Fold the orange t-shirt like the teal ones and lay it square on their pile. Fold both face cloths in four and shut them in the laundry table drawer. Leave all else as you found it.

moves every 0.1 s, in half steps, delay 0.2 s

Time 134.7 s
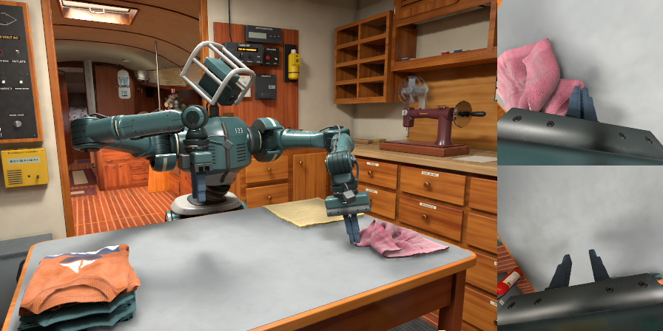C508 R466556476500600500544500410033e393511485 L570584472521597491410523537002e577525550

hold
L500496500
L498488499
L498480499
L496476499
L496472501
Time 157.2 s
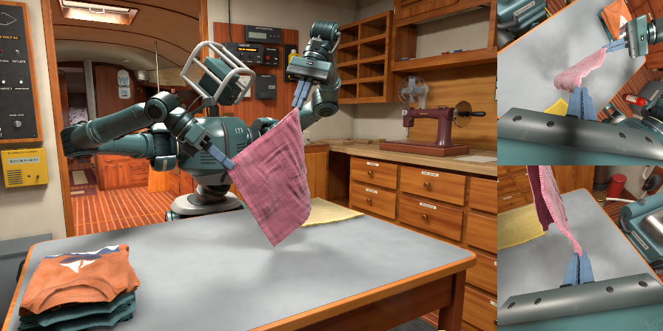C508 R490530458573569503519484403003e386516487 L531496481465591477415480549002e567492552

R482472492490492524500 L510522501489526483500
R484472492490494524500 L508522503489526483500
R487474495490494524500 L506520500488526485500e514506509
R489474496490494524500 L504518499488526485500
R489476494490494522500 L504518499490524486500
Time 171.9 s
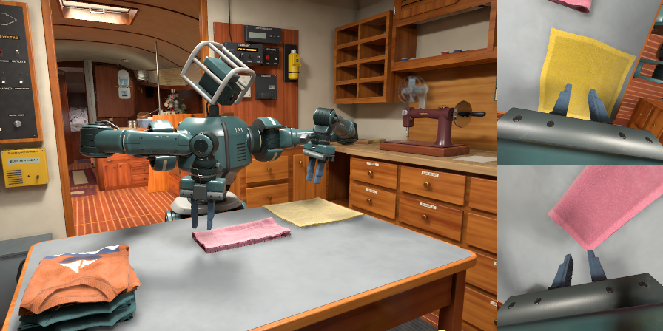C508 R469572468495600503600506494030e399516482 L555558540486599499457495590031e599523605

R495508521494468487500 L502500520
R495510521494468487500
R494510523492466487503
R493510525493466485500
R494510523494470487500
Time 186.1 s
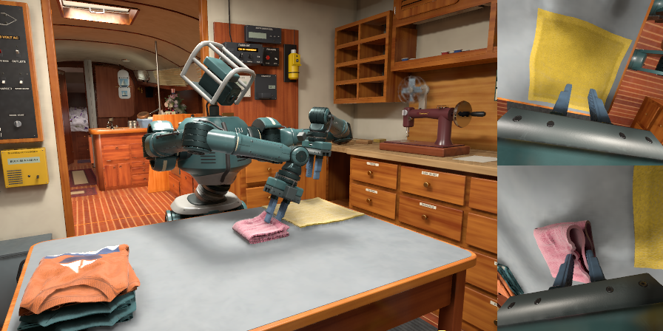C508 R516582501465592483583539541029e465516495 L556557552490599495456500590031e598524618

R509500503509500480500
R509500505507500486500
hold
hold
R500500500501500498500
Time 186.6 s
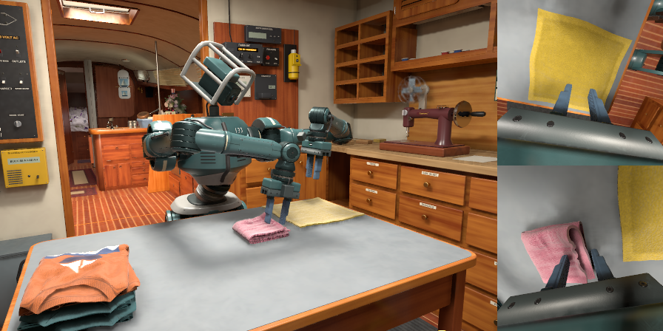C508 R519582502481598491588521543042e458516491 L556557552490599495456500590031e598524618

hold
hold
hold
R504502501501500496500
R507504504505500491500
R509504505506500487500
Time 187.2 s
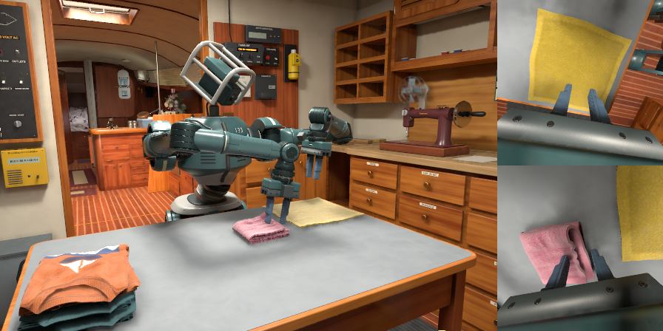C508 R519582502482598491588520543042e457516490 L556557552490599495456500590031e598524618

R511502506506500487500
R515502505505500491500
R518502508504500495500
R520500509501500496500
R520498509501500496500
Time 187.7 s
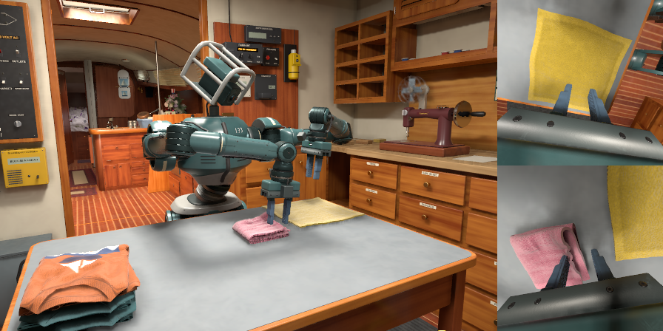C508 R521583503491599495589510544042e455517489 L556557552490599495456500590031e598524618

R518500508
R514500509501502496500
R506492506501512496500
R499482504501522496500
R495470502501528496500
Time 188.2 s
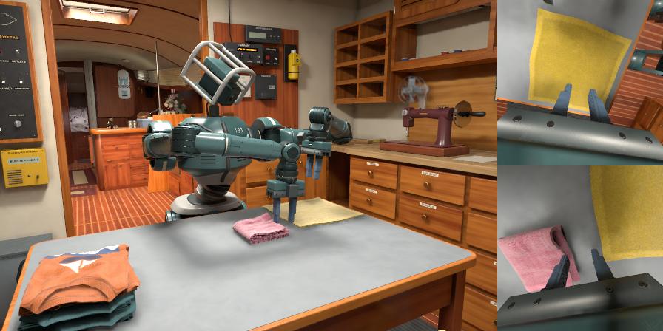C508 R526583506493600497590507544042e458518490 L556557552490599495456500590031e598524618

R492462504502528494497
R489456502502528494500
R487458502501530496500
R488464504501530496500 L500502500501500498500
R485476506501530496500 L498502499
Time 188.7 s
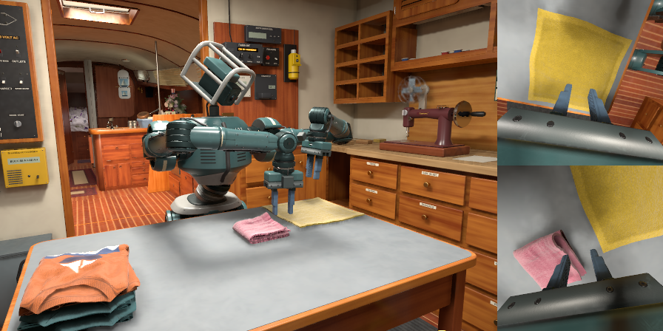C508 R525575507497600499597503522039e454514489 L556557552490599495456500590031e598524618

R483488507501530496500 L494504498501502496500
R481496506501534498497 L491506497
R478500507500534500500 L486508497503500499500
R476502509500534500500 L484508497503500499500
R471502509500534500500 L480510495501500496500
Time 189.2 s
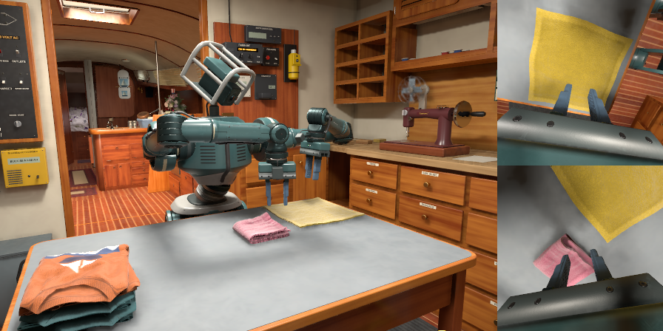C508 R521569508500600500600500494036e449510487 L555558552492600496457500590031e598524616

R469502510500536500500 L479512495
R464500511500536500500e474482495 L477514492501500498500
R462502512500536500497 L475516492503500499497
R459502514500536500500 L471518492
R455504514502536501496 L469518491501500496500
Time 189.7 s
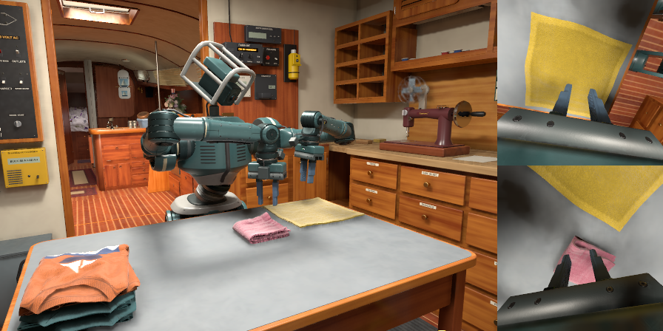C508 R513570511500600500593500463036e443508485 L551561550494600497457500590031e599523610

R452504517502534501500 L467518491e498492457
R450506517500534500500 L465520490501500498500
R447506518500536500500 L465520490501500498500
R447508518500536500500 L465522490503500499500
R445510519500536500500 L462522487503500499500
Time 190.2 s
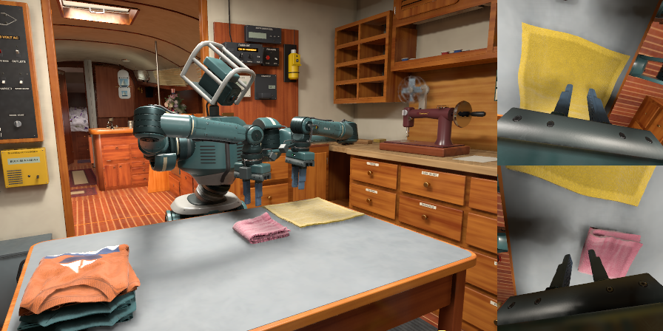C508 R501571515500600500576500436032e434505484 L542566548497600498457500590028e599523600

R440510520500536500496 L460522488503500499500
R438512521502536501500 L460522488501500496500
R440512520502532501500 L463522490
R461508514499520502500 L477514494
R485502506499508502500
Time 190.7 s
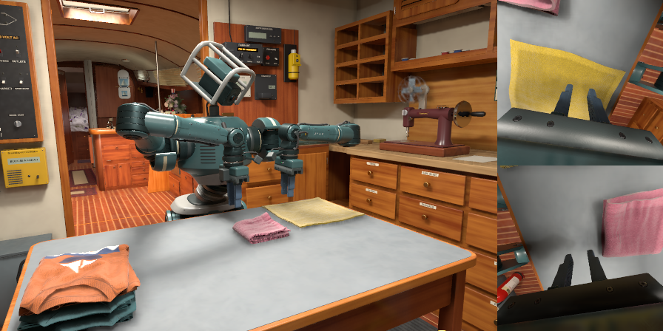C508 R486573520501600500552500414028e423503483 L533572545499600500457500590028e597524586

L500500500500500500500
hold
hold
hold
hold
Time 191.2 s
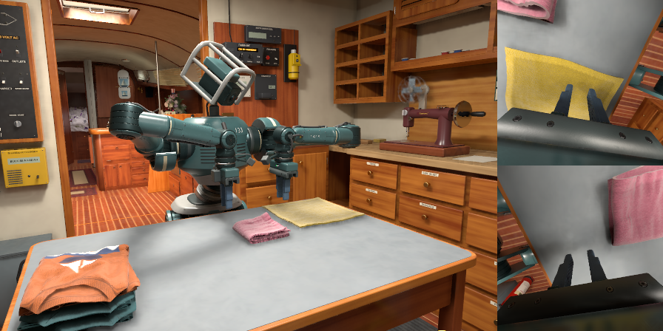C508 R481574522500600500543500410028e420503483 L530573544500600500457500590028e596524581

B499503500
B496508500
B494514500
B491519500
B489524500
B487528500
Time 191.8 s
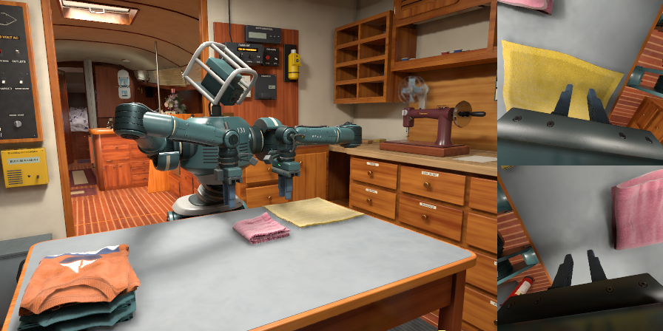C508 R484574525500600500544500410028e422503485 L532573547500600500457500590028e598524584

B486532500
B485535500
B484537500
B483537500
B483537500
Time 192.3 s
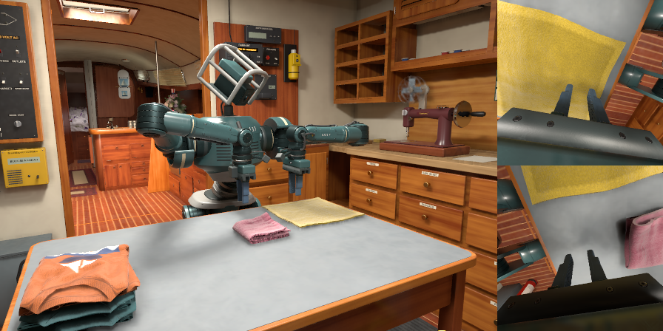C508 R496574538500600500544500410028e433503497 L544573560500600500457500590028e609524596

B483537500
B484535500
B486532500
B488528500
B490524500
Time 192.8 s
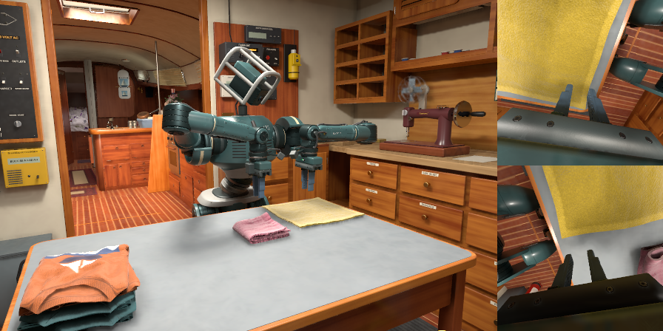C508 R509574554500600500544500410028e447503513 L557573576500600500457500590028e623524612

B491519500
B494513500
B496508500
hold
hold
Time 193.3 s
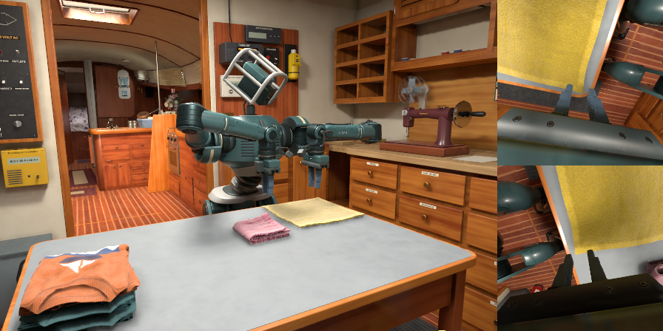C508 R517574563500600500544500410028e455503523 L565573585500600500457500590028e631524622

hold
hold
hold
R501518498 L503518499
R501536496 L505534498
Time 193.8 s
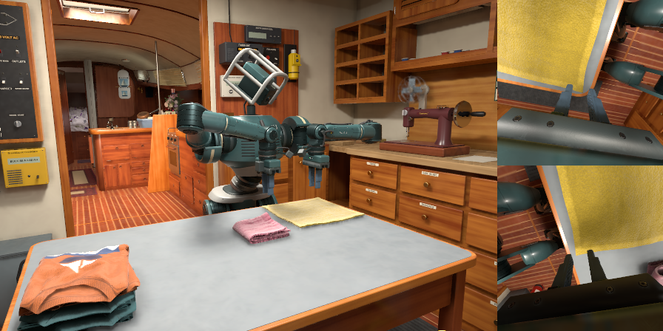C508 R517574563500600500544500410028e456503524 L565573585500600500457500590028e631524622

R501542496 L506540496
R501536496 L505536498
R501530496 L504530499
R501526498 L503526499
R500520500 L501520498
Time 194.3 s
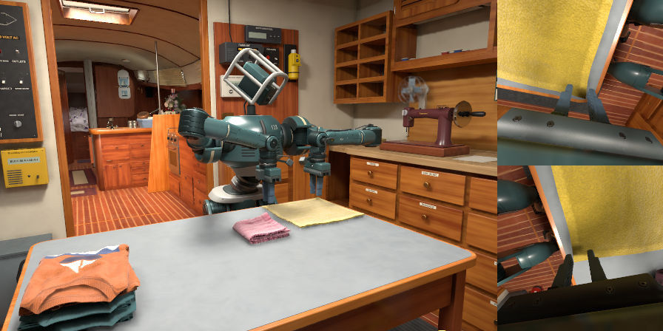C508 R517583562499600500544500410028e457508522 L566581584500600500457500590028e632528623

R500516500 L500516500
R500512500 L500512500
R500510500 L500510500
hold
hold
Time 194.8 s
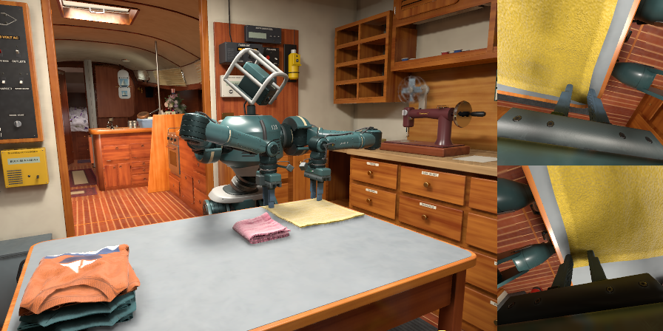C508 R517587562500600500543500410028e458511522 L567586584500600500457500590028e632531624

R500504500497500497500 L500504500496500499500
R500504500495500496495 L500504500495500496494
R501504498 L501504498
R501504496498500499494 L501504496498500499490
R502504494 L503504497
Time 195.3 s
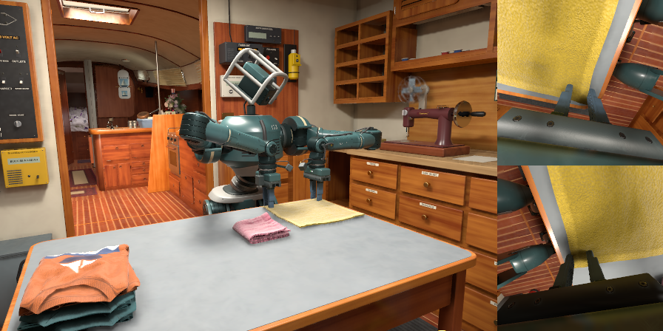C508 R517587562501600497543497410023e459510522 L567586584502600497457503590024e632531624

R502506494500500500496 L503504497500500500496
R504506493 L504504495
R502504494500500500496 L502504494500500500495
R503506492 L504504493
R502506494500500500494 L504504495500500500494
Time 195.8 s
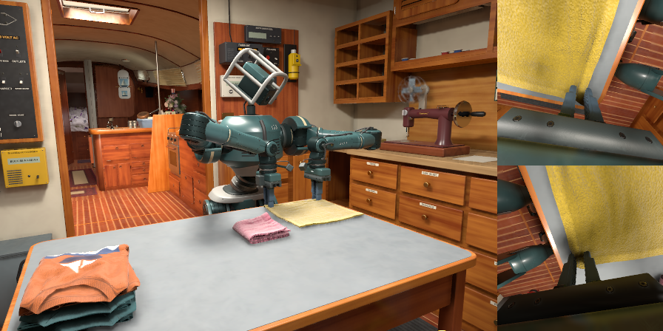C508 R518587561502600497543496410012e458510522 L567586583502600497456504590012e632531624

R503504492500500500494 L504504493500500500494
R503506492 L504504493
hold
hold
R499506496500500500490
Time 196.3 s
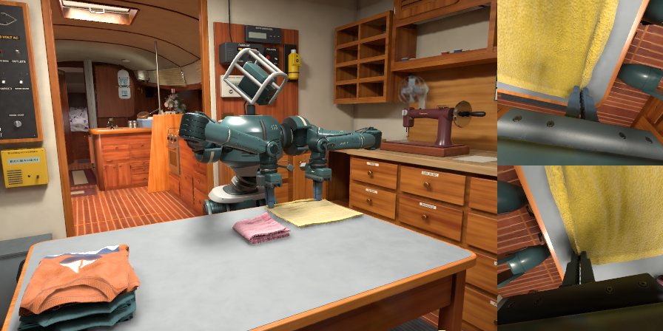C508 R519587560502600497544496410004e458510522 L568586582501600497457504590004e632531624

hold
hold
R501506498499500502500
hold
hold
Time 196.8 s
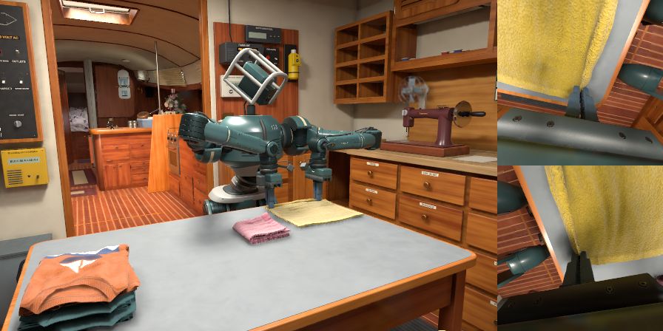C508 R519587559502600497544496410004e458511522 L568586582501600497457504590004e632531624

R499502497502500501500 L501502496502500501500
R499498497504500501500 L501498496504498501500
R501492496504500501500 L501490496503498503500
R501484496504500501500 L504484495503500503500
R503478492506500502500 L504478493505500504500
